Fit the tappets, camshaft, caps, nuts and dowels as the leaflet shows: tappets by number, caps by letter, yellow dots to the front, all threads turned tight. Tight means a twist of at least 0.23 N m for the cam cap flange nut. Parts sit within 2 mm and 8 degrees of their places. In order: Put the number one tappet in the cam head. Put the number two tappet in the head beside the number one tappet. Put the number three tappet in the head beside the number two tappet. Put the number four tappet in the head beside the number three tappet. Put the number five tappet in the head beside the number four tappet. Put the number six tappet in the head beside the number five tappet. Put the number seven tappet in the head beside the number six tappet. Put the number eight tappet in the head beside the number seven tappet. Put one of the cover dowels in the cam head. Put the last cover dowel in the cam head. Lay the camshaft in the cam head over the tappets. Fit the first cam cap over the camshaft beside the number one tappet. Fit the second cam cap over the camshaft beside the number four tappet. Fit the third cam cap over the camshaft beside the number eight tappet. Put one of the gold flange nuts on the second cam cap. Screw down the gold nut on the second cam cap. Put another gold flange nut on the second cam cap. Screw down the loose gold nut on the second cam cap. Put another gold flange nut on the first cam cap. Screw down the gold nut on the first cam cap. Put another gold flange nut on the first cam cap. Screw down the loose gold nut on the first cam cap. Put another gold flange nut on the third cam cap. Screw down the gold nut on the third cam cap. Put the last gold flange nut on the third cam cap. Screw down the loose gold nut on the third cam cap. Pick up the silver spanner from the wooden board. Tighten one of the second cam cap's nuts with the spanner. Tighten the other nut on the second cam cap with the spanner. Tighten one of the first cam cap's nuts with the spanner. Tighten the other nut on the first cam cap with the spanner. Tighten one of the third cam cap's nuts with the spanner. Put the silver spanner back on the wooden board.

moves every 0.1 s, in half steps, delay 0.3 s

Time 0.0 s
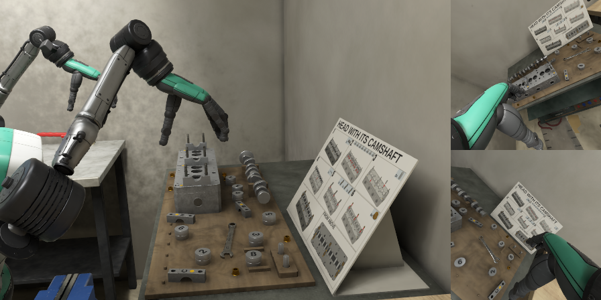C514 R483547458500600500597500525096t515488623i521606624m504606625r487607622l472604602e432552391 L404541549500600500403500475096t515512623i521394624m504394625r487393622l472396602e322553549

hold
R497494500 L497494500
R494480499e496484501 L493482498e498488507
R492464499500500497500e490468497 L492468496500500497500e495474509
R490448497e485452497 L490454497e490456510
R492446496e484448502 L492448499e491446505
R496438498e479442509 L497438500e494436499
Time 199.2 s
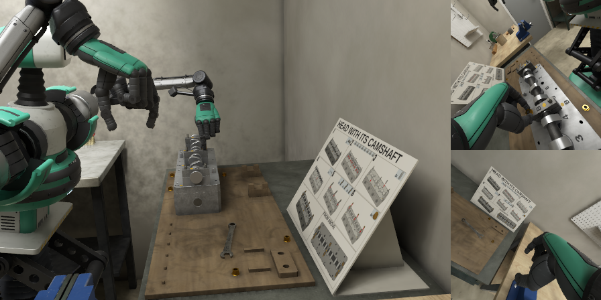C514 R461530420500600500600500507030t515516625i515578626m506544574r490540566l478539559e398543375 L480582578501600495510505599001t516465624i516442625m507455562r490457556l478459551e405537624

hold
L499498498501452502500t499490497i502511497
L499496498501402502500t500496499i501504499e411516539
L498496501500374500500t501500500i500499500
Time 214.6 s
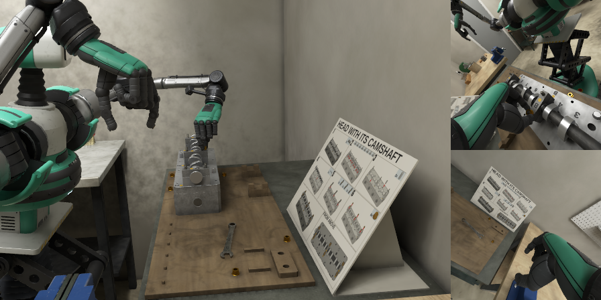C514 R461530420500600500600500507030t515516625i515578626m506544574r490540566l478539559e398544375 L480582578498600496525505597003t516467624i516443625m507455563r490458556l478458551e410537622

L499496498500382497500t501502500i500498500
L499498498499388498500t501502500i500498500
L500500500499392498500
L500500500502394499500i499497500m500500502r500502502l500501502
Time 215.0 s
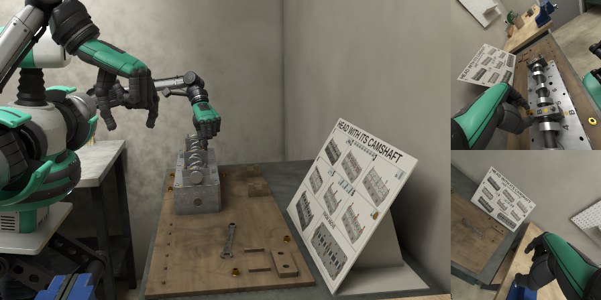C514 R461530420500600500600500507030t515516625i515578626m506544574r490540566l478539559e398544375 L480581578502600497444504582006t515469624i516440626m507455563r490458556l478458551e390545630

L500498500502394499500t499499500m500501506r500502506l500501503
L500500500502392499500m500501504l501503504e528476496
Re500500500 L502498499502388499500i500500499m499501506l501501505
L502498499503382500500m499501505r500500502e584428478
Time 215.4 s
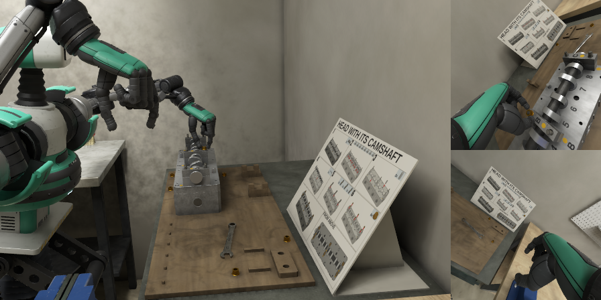C514 R461530420500600500600500507030t515516625i515578626m506544574r490540566l478539559e398544375 L480581578504600498403504523009t516470624i515437626m507455566r490459559l478459553e384548630

L500502500503376500500m500500505r500500502l500500503
L504496505506372501500r500500502
L500500500502372503500r500500502l500500502
L499500498502372503500r500500502e611436421
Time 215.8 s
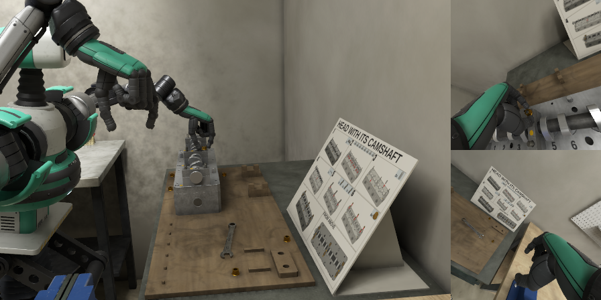C514 R461530420500600500600500507030t515516625i515578626m506544574r490540566l478539559e399544375 L480581578504600501416504445007t515469624i515437625m506457572r490460563l479461558e398536627

L499500498502378503500e589432416
L500498500504416502500e554444435
L498498501
L498498501501492502500
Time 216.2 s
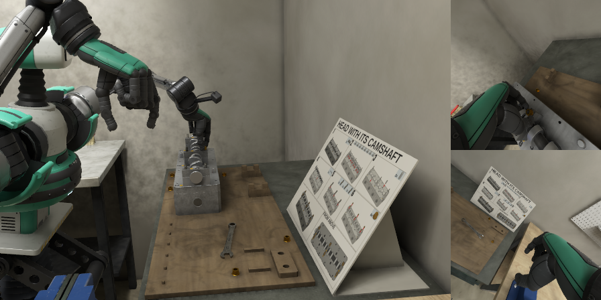C514 R461530420500600500600500507030t515516625i515578626m506544574r490540566l478539559e399544375 L480582578501600503488504401007t515469624i515437625m507456574r490460565l479461560e419523612

L497500502
hold
hold
hold
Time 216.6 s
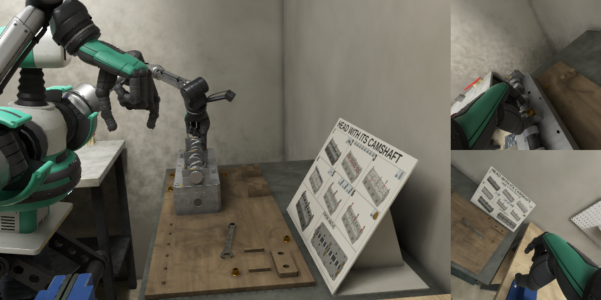C514 R461530420500600500600500507030t515516625i515578626m506544574r490540566l478539559e398544375 L480581578500600505505505400007t515469624i515437625m507456574r490460566l479461560e422520608

hold
L500500503
hold
hold
hold
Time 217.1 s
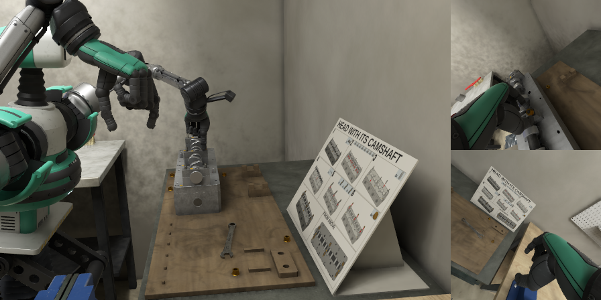C514 R461530420500600500600500507030t515516625i515578626m506544574r490540566l478539559e398544375 L480581578500600505505505400007t515469624i515437625m507456574r490460566l479461560e422520608

Lt500495500i500504500
L500502500
Lt500495500i500504500
L500502500500508500500t500500499i500504500
L500502500500548500500t501496498i501503499
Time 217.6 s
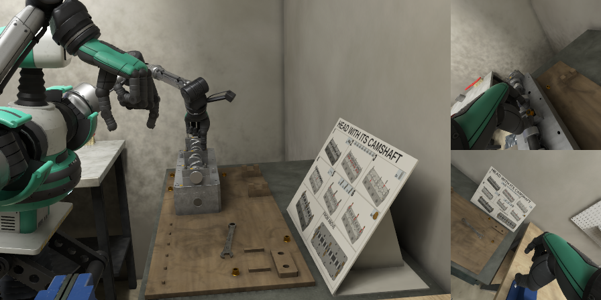C514 R461530420500600500600500507030t515516625i515578626m506544574r490540566l478539559e398544375 L480582578500600505505505400004t515467625i515439625m507456574r490460566l479461560e422520609

L498502501500594500500t501491497i501507497m500500498r500500498l500500498
L498500501500622500500t502486496i502511495m500500497r500500497l501500497e407536572
L498498501500628500500t501487496i502512496m500500497
L498498501499628498500m500500497r500500497l501499497
